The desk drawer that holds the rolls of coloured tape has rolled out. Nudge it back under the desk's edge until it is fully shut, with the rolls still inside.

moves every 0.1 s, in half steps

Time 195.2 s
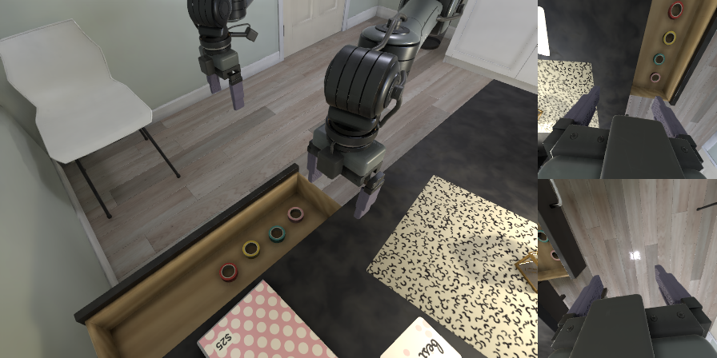C551 R466609407500600500435500576094e500557491 L523603322500600500436500577094e573556398

hold
B504501506
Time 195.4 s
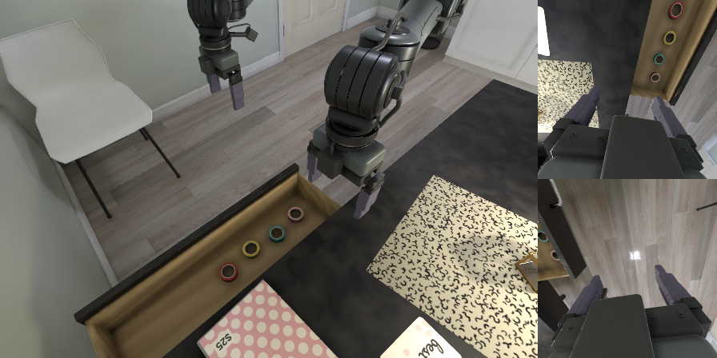C551 R466609407500600500435500576094e500557491 L523603322500600500436500576094e573556398

B515504520
B529508538
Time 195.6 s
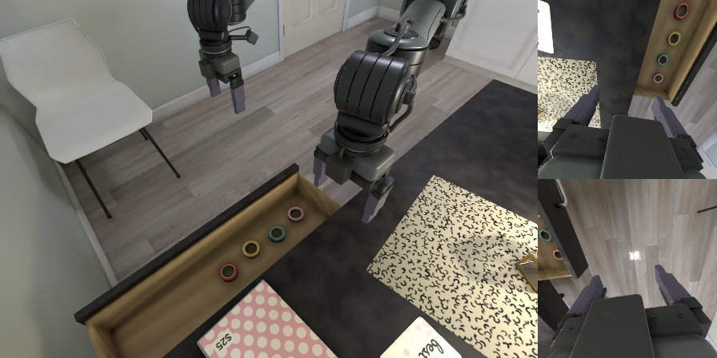C551 R467609403500600500434500575094e498557487 L526604320500600500434500575094e573556396

B539512552
B543514558
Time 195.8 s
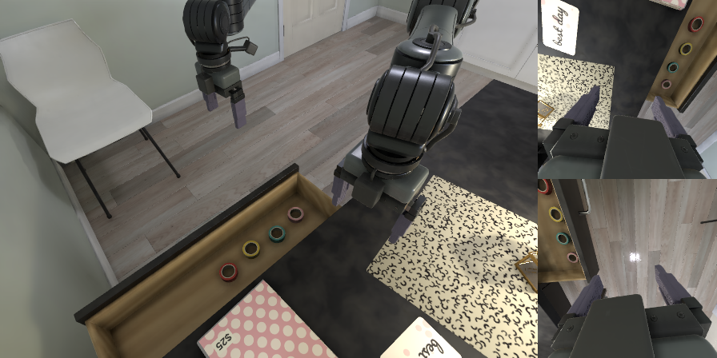C551 R468609384500600500426500568094e493557475 L535603307500600500427500568094e575556390

B542513556
B534510547
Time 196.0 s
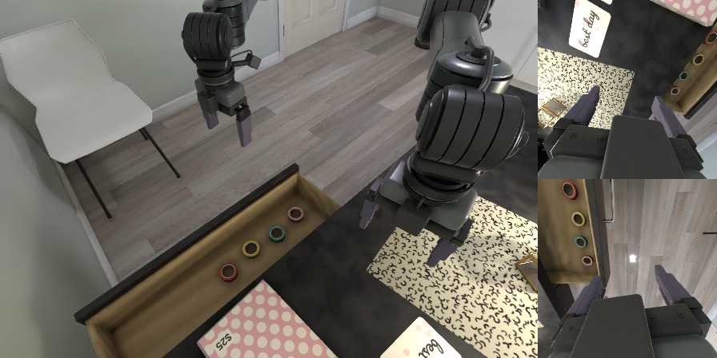C551 R471609368500600500421500561094e488557461 L545603297500600500421500561094e577556383

B522507531
B509503512
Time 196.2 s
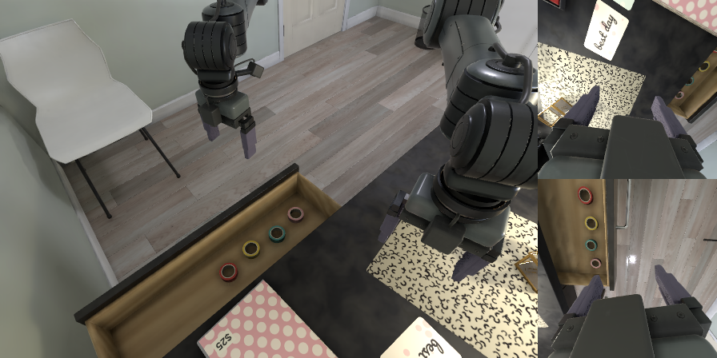C551 R473608361500600500419500558094e485557452 L549603293500600500419500558094e579556380

hold
hold
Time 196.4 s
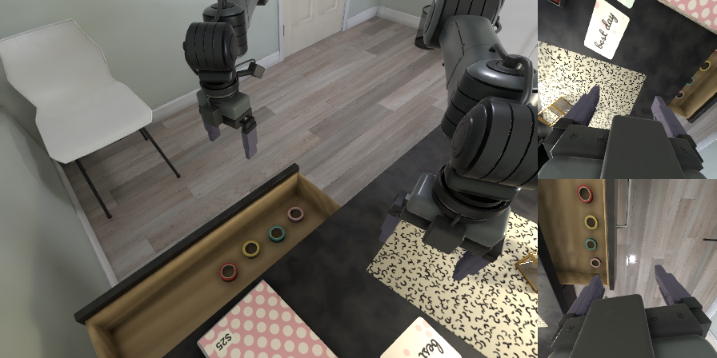C551 R473609362500600500419500558094e485557452 L549604294500600500419500558094e579556379

hold
hold
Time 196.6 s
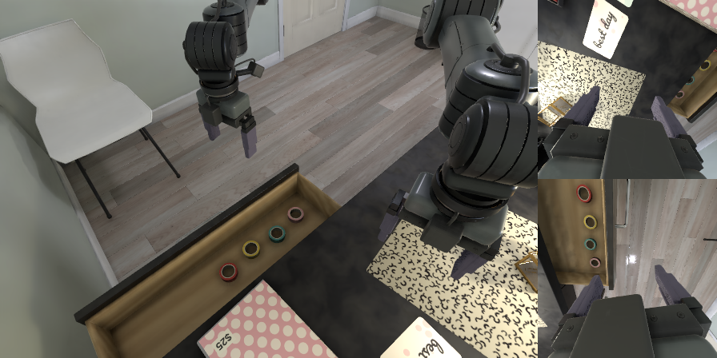C551 R473609362500600500419500558094e485557452 L549603294500600500419500559094e579556380

hold
hold
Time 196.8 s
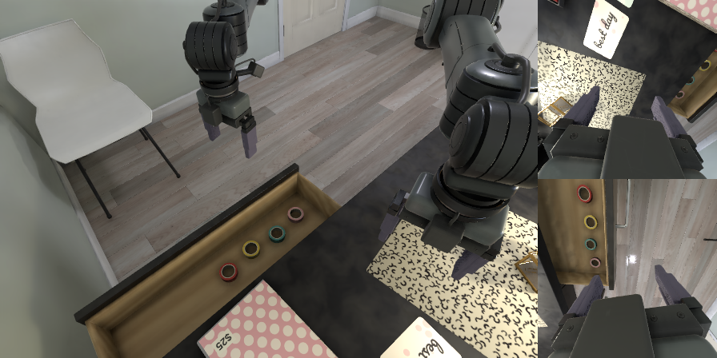C551 R473609362500600500419500558094e485557452 L549603294500600500419500559094e579556380

R500506500492496503460 L498488494496500501500
R498512501484492506460 L495472486492500503500
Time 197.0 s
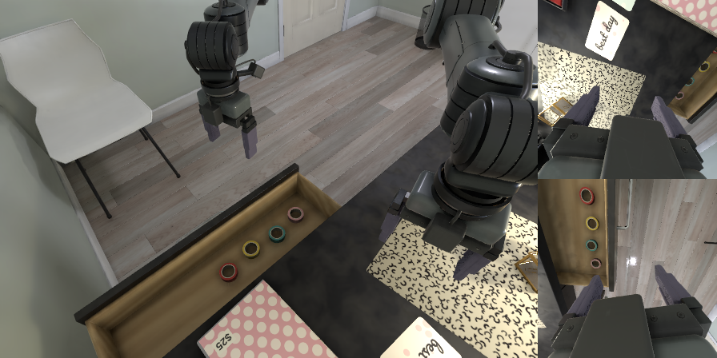C551 R473610362499600496418501557094e485557453 L549601293499600498419501559094e579556380

R498518504478490510460 L494460484489500505500
R498520501472488512500 L492452481486500505500
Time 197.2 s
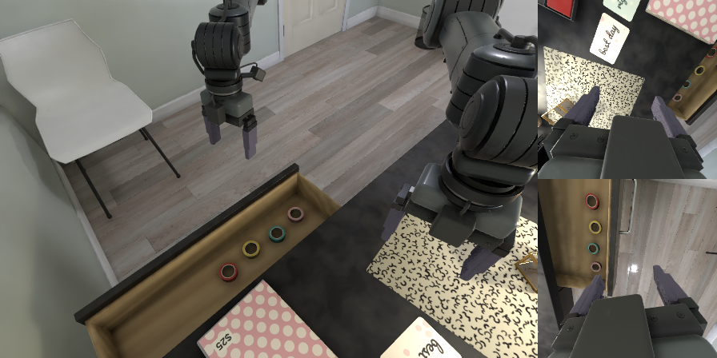C551 R473612363495599487415502553082e485559458 L548597291497600493419502558094e579556380

R498522501470488513460 L494450480486500505500
R499522503470486513460 L494448480484500506500
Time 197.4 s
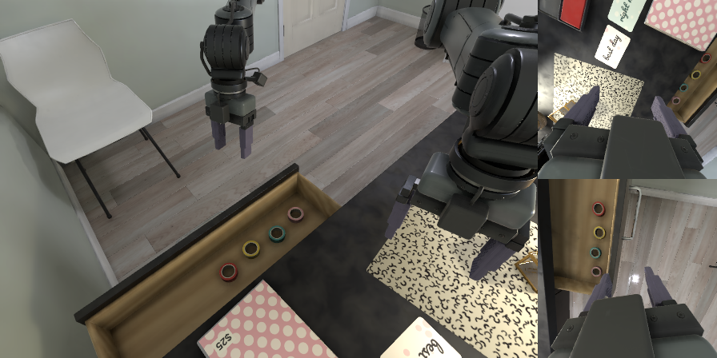C551 R473614363491597475413504548053e483560465 L547591289496599488419504558094e579556379

R498520504470486513460 L493448483484500506500
R498520504470488513460 L494448484484500506500
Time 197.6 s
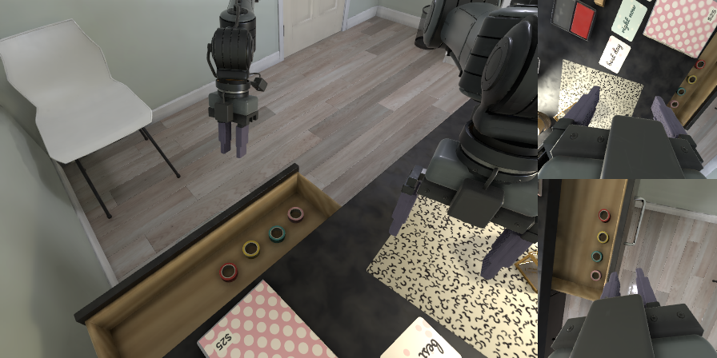C551 R472616363488593464410505543024e481561472 L547585287494598482419506558094e579556380

R498520501470488513469 L495446486484500506500
R501518502472486512500 L497448488486500505500
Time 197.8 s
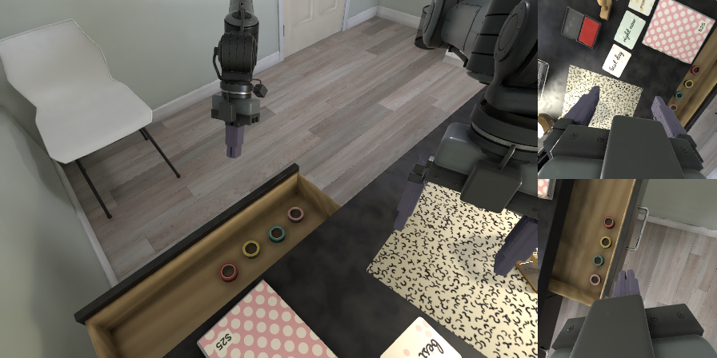C551 R472618363485587454408505538000e478561477 L546579286492597476419507558094e579556380

R499514503475488510500 L498456489488500503500
R499512503483492507500 L497468492492500503500
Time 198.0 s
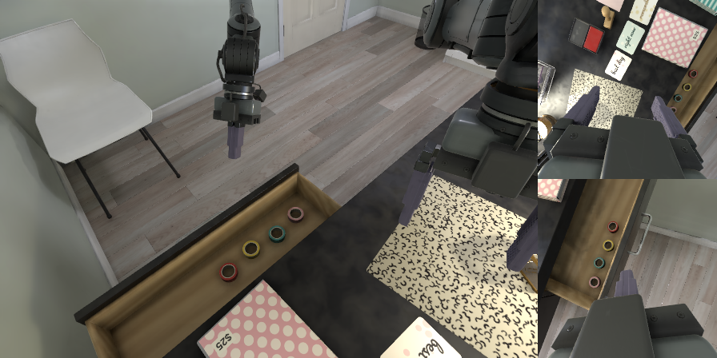C551 R472620364485583446406505534000e475561482 L546575285490595472418509557094e579556380

R501506502491496504500 L498482497497500502500
L499494498498500501500
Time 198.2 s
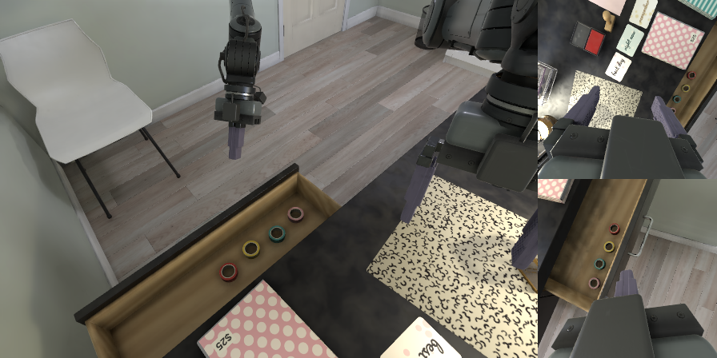C551 R473620364484581443406505533000e474560484 L546573284490595471418509557094e579556379

R500500500
hold
hold
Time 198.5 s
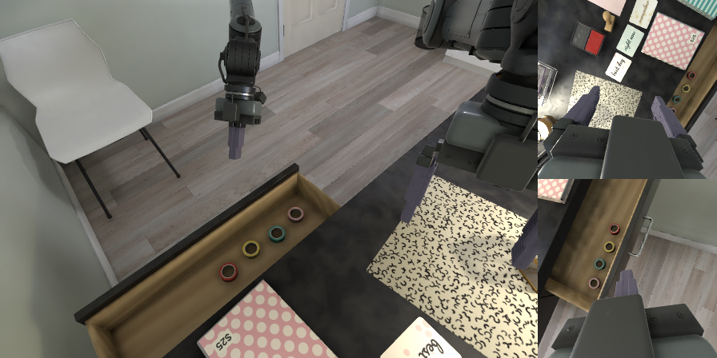C551 R473620364484581444406505533000e474560484 L546573284490595471418509557094e579556380

R500506500e501508502 L500506500e502508499
R500520500e501520502 L500520500e502520499
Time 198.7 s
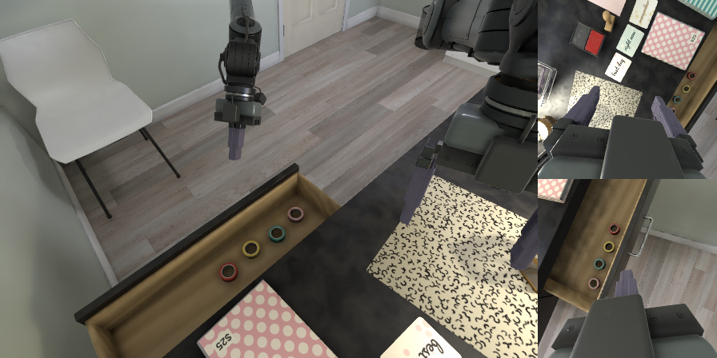C551 R472622364484581444406505533000e475561484 L546574284490595471418509557094e579556380

R500534500e500534500 L500534500e500534500
R500544500e500540500 L500544500e501542502
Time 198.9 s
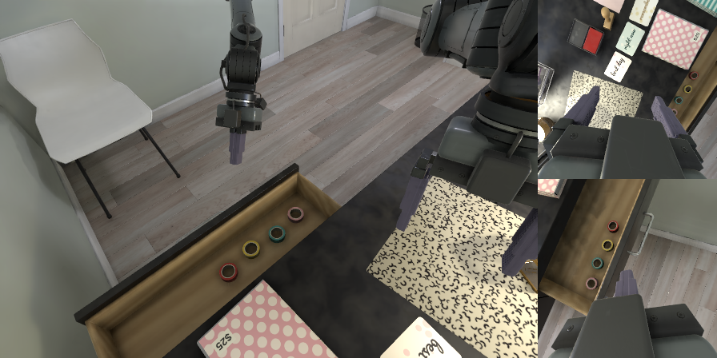C551 R472626364484581444406505533000e475564484 L546579284490595471418509557094e579560380

R500552500e500542500 L500552500e502544503
R500550500e500542500 L500550500e502542503
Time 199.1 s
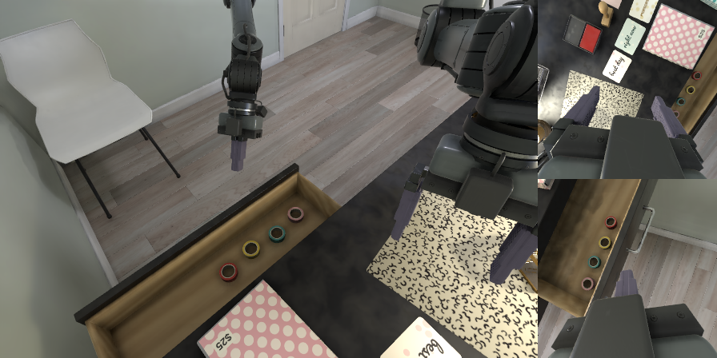C551 R472632364484581444406505533000e475569483 L546585284490595471418509557094e579565380

R500542500e501540502 L500544500e499542503
R500538500e501540502 L500540500e498540501
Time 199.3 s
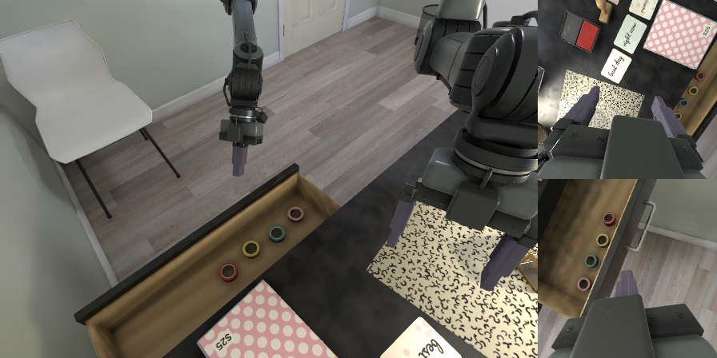C551 R472637364484581444406505533000e475574483 L546589284490595471418509557094e579569380

R500538500e500540500 L500540500e500540500
R500540500e498540501 L500538500e500540500
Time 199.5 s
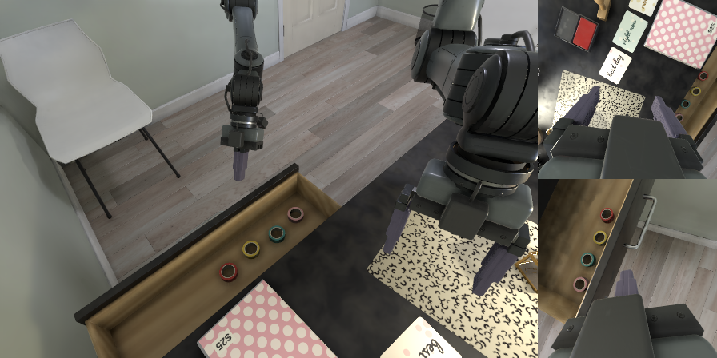C551 R472641364484581444406505533000e475578484 L546594284490595471418509557094e579574380

R500540500e500540500 L500540500e500540500
R500540500e500540500 L500540500e500540500
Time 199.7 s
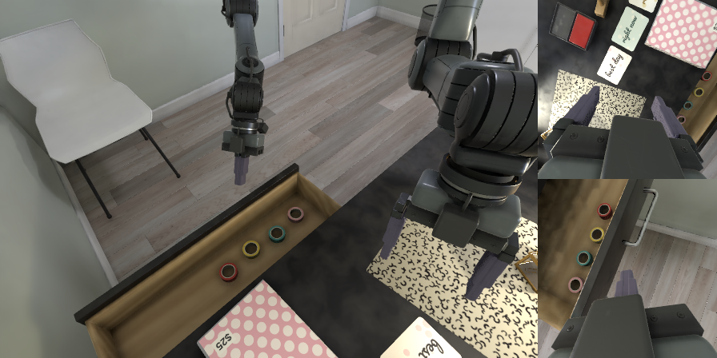C551 R472645364484581444406505533000e475583483 L546598284490595471418509557094e579578380

R500538500e500540500 L500538500e500540500
R500538500e500540500 L500538500e500540500
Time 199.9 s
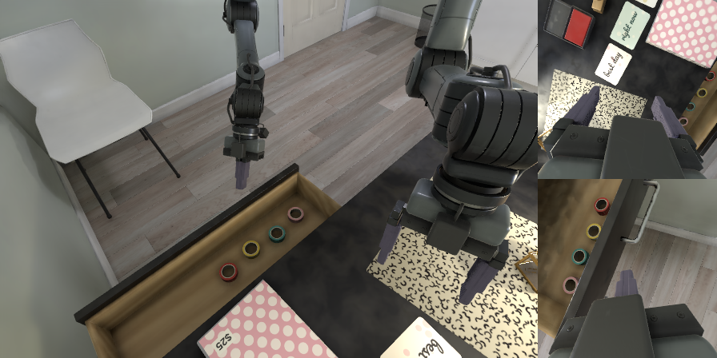C551 R472650364484581444406505533000e475587483 L546603284490595471418509557094e579583380

R500534500e499540503 L500534500e499540498
R500526500e498538504 L500526500e499536496
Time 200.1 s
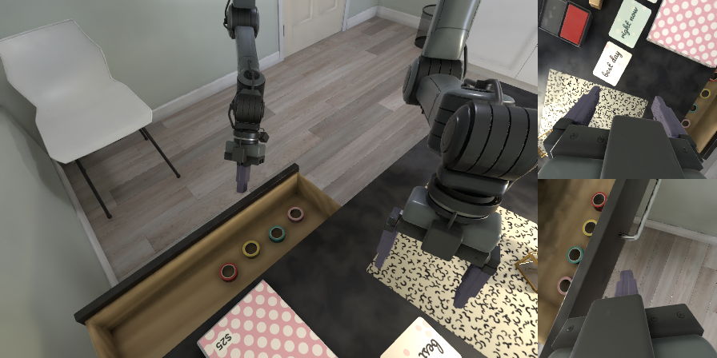C551 R472653364484581444406505533000e475591484 L546606285490595471418509557094e579587380

Re499522503 Le499520496
hold
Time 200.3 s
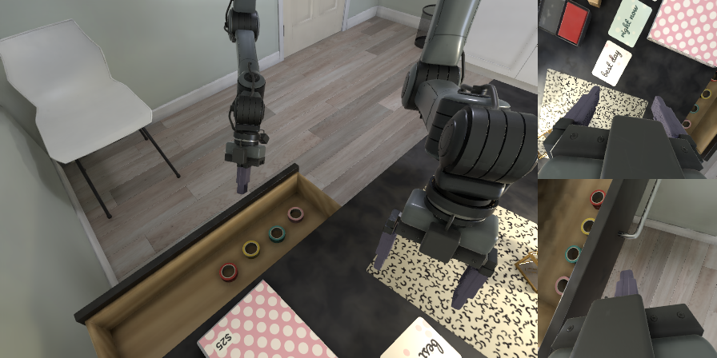C551 R472654364484581444406505533000e474594484 L546607284490595471418509557094e579590379

hold
hold
hold
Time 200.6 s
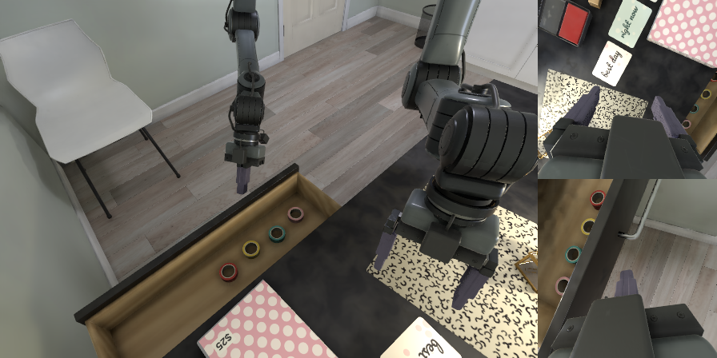C551 R472654364484581444406505533000e475594484 L546607284490595471418509557094e579589379

R509502484493488500500
R518502469487478502500
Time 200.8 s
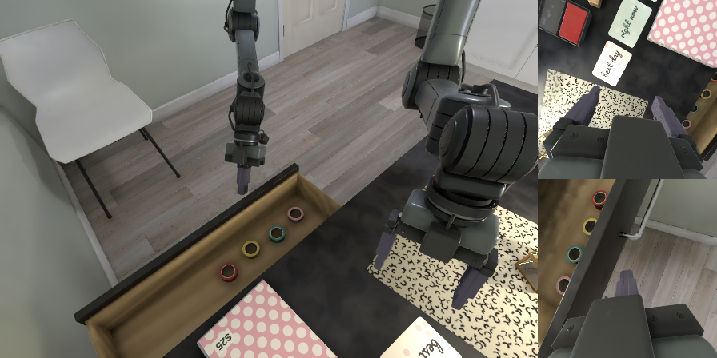C551 R473654362487580441405505529000e474594484 L546607284490595471418509557094e579590379

R521502464485476503500
R525502459484474501500
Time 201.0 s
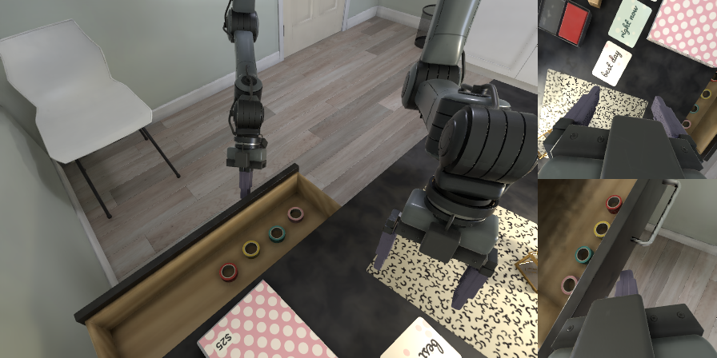C551 R476654358491576436402506520000e474594482 L546607284490595471418509557094e579590379

R534502453486474500500
R544500447486474500500
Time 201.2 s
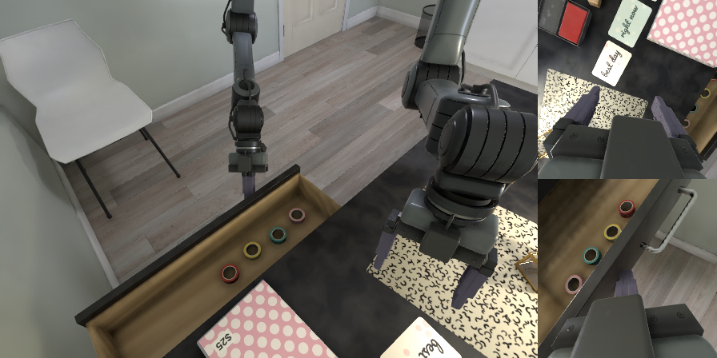C551 R479655354497573431401506510000e473594479 L546607285490595471418509557094e579589379

R556498433484474501500
R563498426485474503500
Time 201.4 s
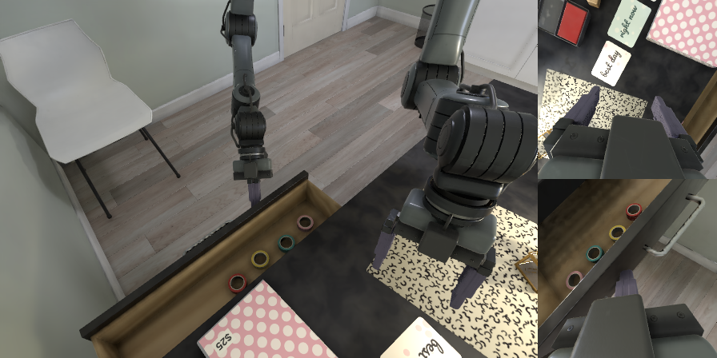C551 R484655347504568427400506500000e473594474 L545607285490595471418509557094e579590379

R567498424487474502500
R565498425486474500500
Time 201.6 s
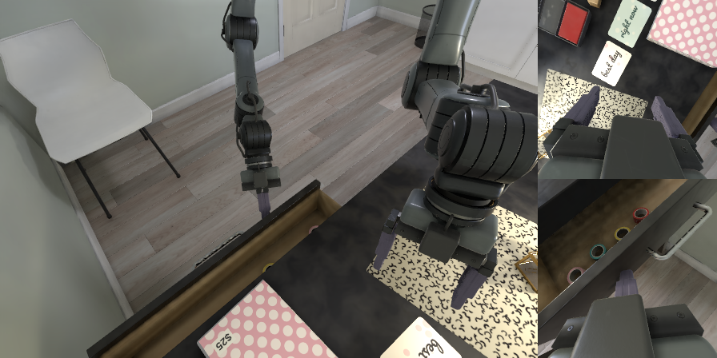C551 R491655339511565425401505490000e475593466 L546607284490595471418509557094e579590379

R565498425484474501500
R565500428485474503500
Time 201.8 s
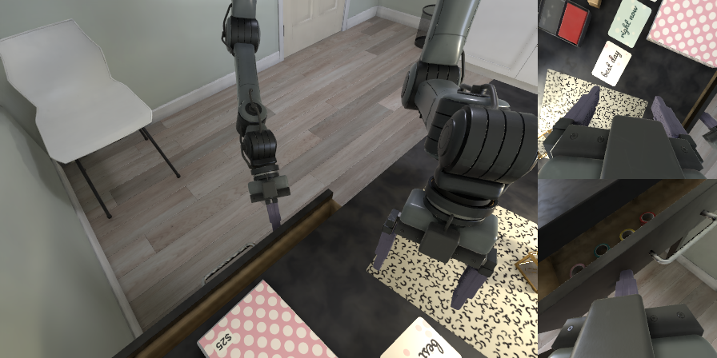C551 R498655330518560422402504480000e476591457 L546607285490595471418509557094e579590379

R557500435487474502500
R548500446487476502500
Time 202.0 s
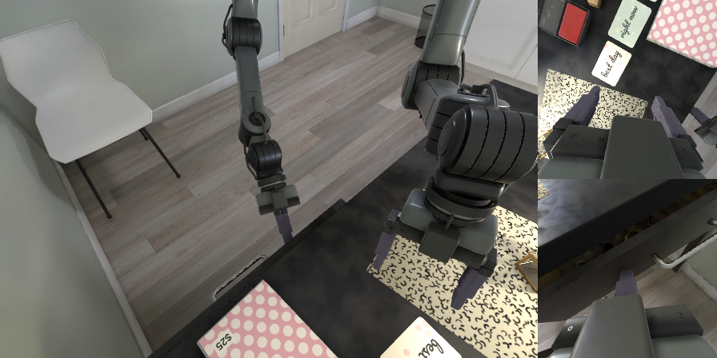C551 R504655323525556421404502470000e478588448 L546607284490595471418509557094e579590379

R537500458491486501500
R531500467
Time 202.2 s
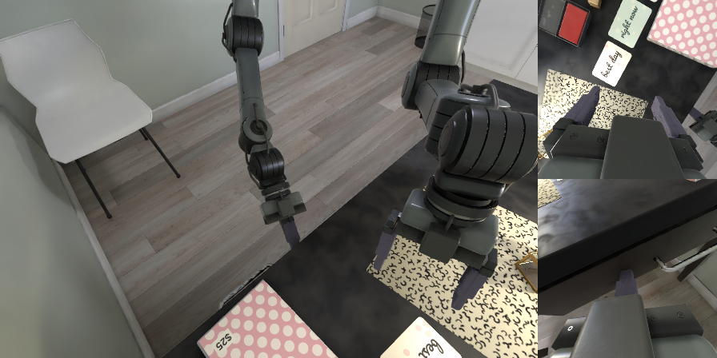C551 R508655318530553421407500464000e479585442 L546607284490595471418509557094e579590379

R525500473
R522500478
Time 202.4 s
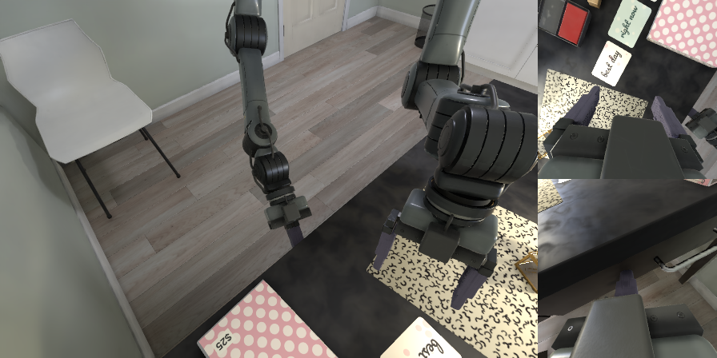C551 R511655315530553421406500465000e482583438 L546607284490595471418509557094e579590379

R516500484
R512500489
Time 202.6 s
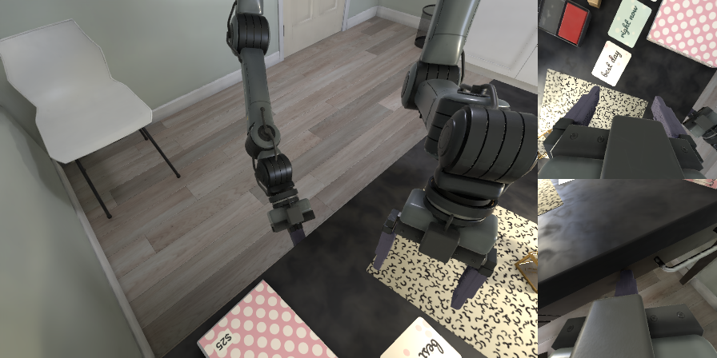C551 R512655314530553421406500465000e483582435 L545607285490595471418509557094e579589379

R512500489
hold
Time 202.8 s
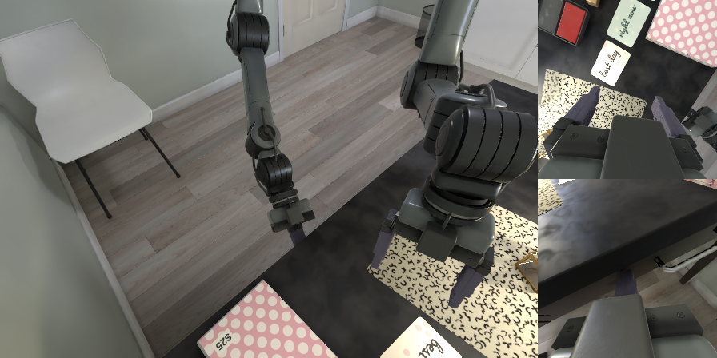C551 R512655314530553421406500465000e483582435 L545607285490595471418509557094e579589379

hold
R494498509
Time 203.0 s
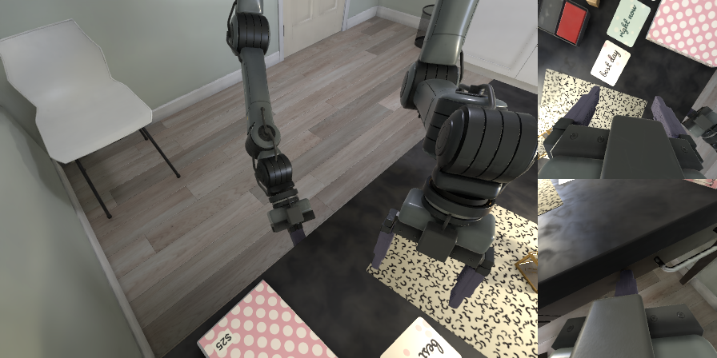C551 R512654314530553421407500464000e483582435 L545607285490595471418509557094e579590379

R476496533502500499540
R452494561506510498540
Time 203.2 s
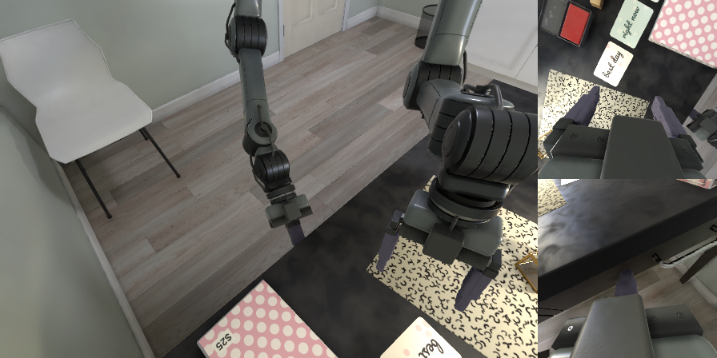C551 R509654318530554421406501465000e480585440 L546607284490595471418509557094e579590379

R438490580512518499540e464540604
R442484585514524500540e469532605 L499502503
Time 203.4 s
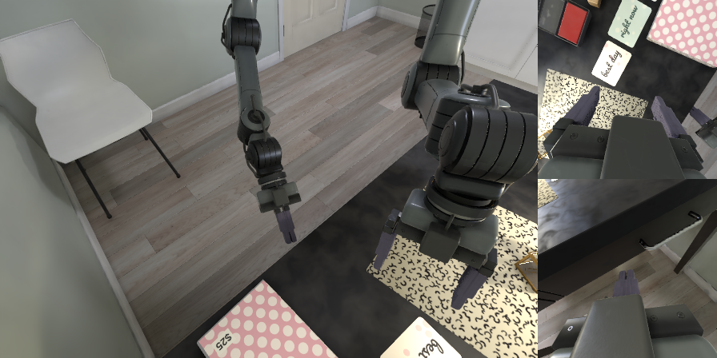C551 R502652328523558422404502473009e476589451 L546607285490595471418509557094e579590379

R449476578513526498540
R460476566513526498540
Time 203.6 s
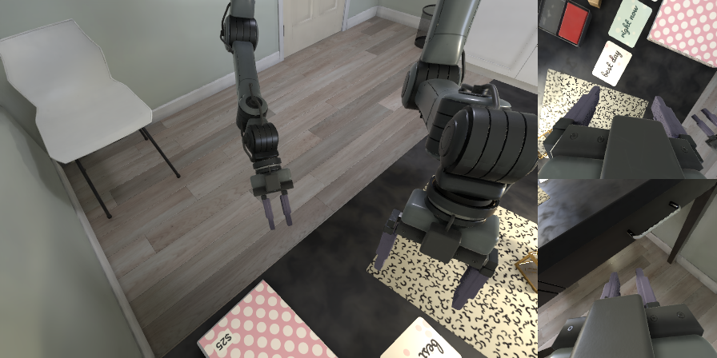C551 R498650334518560422402504480031e474592462 L546607284490595471418509557094e579589379

R467480551513522498540
R482488527508514497540
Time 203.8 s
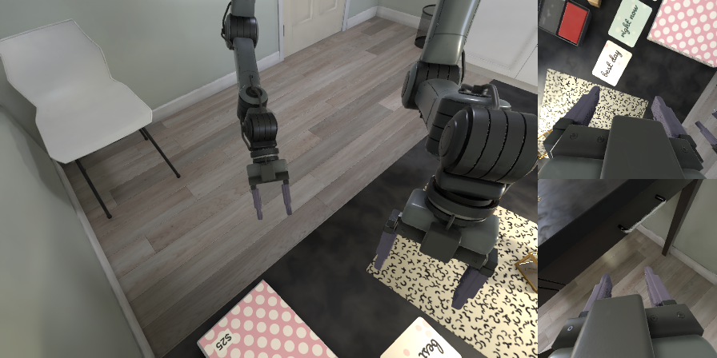C551 R494647341511565425401505490067e474593469 L546607285490595471418509557094e579589379

R493496507502506499535
hold
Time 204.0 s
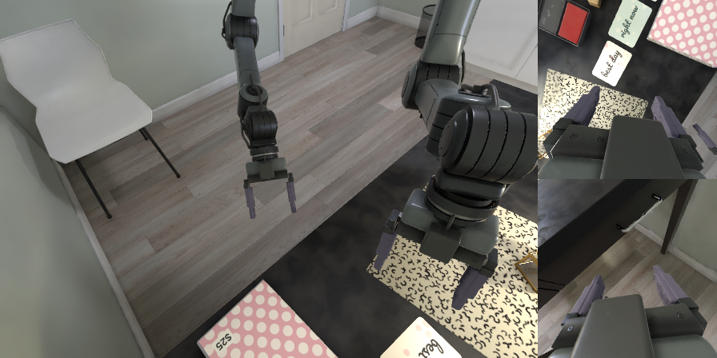C551 R494647341510565425401506491094e474593470 L546607284490595471418509557094e579589379

R499500498
hold
